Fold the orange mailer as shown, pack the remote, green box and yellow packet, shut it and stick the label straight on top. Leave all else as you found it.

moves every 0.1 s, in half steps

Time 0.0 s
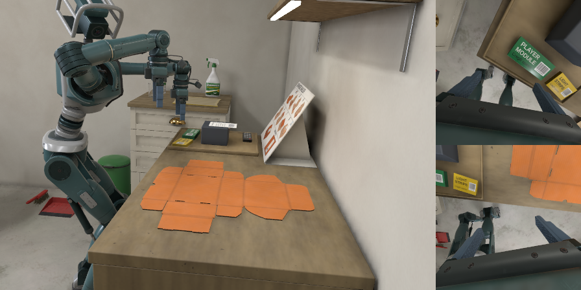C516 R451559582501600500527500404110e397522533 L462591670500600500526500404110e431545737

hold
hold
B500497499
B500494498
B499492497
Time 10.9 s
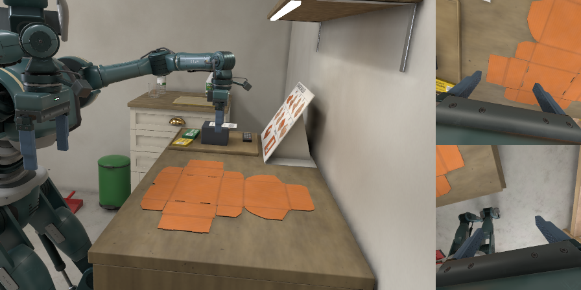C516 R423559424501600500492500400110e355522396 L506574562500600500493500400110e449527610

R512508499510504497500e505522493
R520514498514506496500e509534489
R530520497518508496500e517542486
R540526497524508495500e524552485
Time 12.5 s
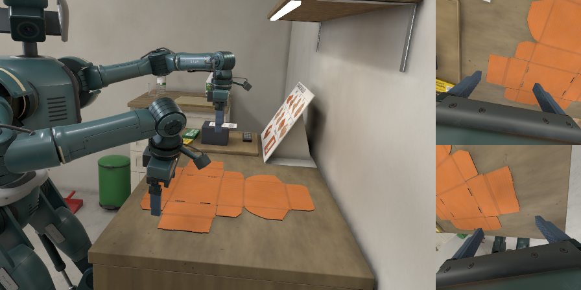C516 R477587455492592539486538408110e410553402 L506575562500600500493500400110e449527610

R570514564476492501500e590460562
R563506555473494497500e578454562
R557500544471494495500e564448563
R552494534471496493500e553448560
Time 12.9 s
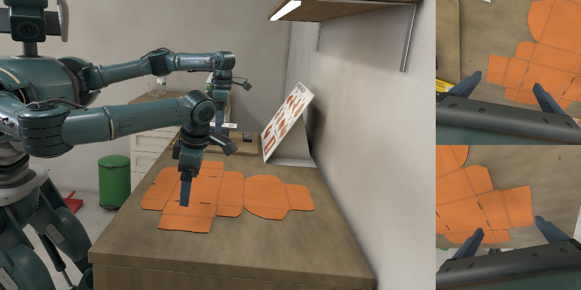C516 R490588466492598520491519402110e427544416 L506575562500600500493500400110e449527610

R547490525473498491500e540452554
R540486516477498491500e529458545
R531486508479500492500e520464538
R525488505483500492500e515474528
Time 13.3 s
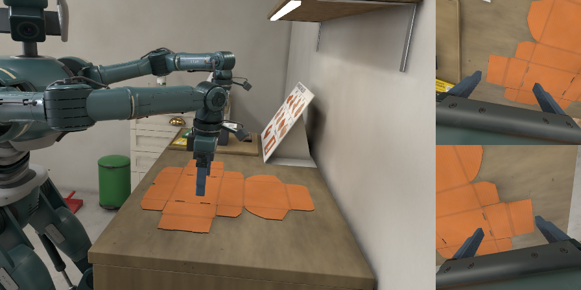C516 R497585469498600503492503400110e434535426 L506575562500600500493500400110e449527610

R517492504489500495500e508482519
Re503492508
hold
R500500500
hold
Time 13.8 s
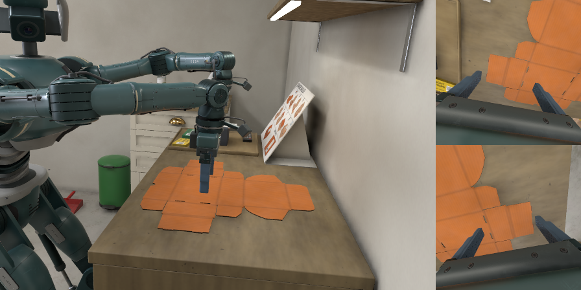C516 R499584469500600500492500400110e436532429 L506574562500600500493500400110e449527610

hold
R522522497500500498460 L522538499500500500460
R546546497500500498460 L544574497500500498460
R558560495498500500460 L556596496500500500460
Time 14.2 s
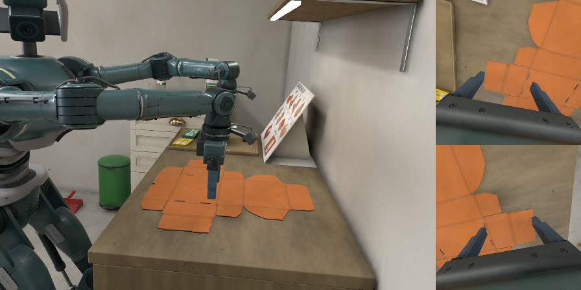C516 R505590469500600500492500400091e438535432 L511584561500600500493500400093e451531607

R556560496498500500460 L552594496500500500460
R540564495500500498460 L540596497500500498460
R524566497500500498460 L530592497500502498460
R512544499500500498460 L516560498500502498460
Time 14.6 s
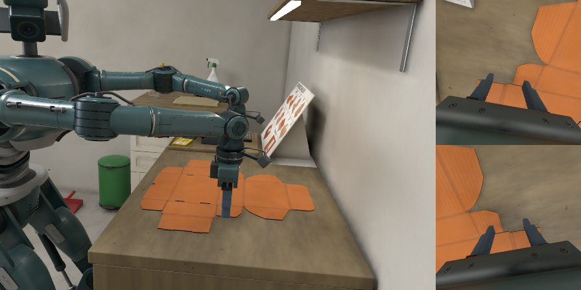C516 R512604468500600500492500400055e442543440 L519604561500600500492500400057e454541599

R504516500500500498460 L506522499500500498460
R498500500500500500460 L500500500500498498460
R498500500500500500460 L498498500500500500460
R500500500500500500467 L500500500500500500465
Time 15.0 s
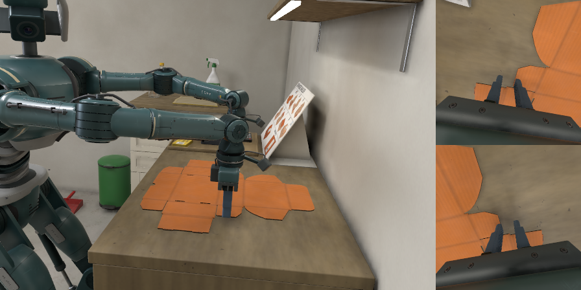C516 R512604468500600500492500400019e443544441 L519605561500600500492500400021e455543599

R500500500
hold
hold
hold
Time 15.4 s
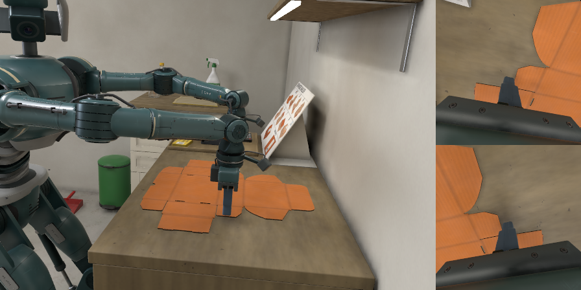C516 R512604468500600500492500400000e443544441 L519605561501600500493500400000e455543599

R500514498 L498522504
R500528496 L497540506
R500530496 L497540506
R500518498 L500522504
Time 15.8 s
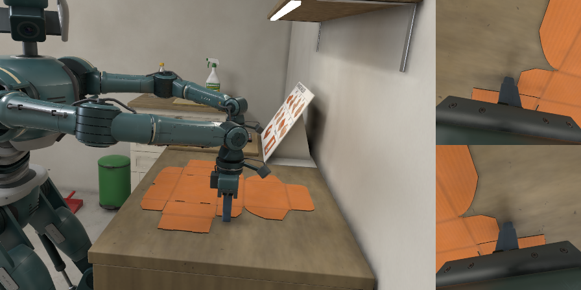C516 R513609468500600500492500400000e443546441 L519611562501600500493500400000e454545600

R498508498
hold
L500502500
hold
R498506500 L500502498
R498502514 L500500484
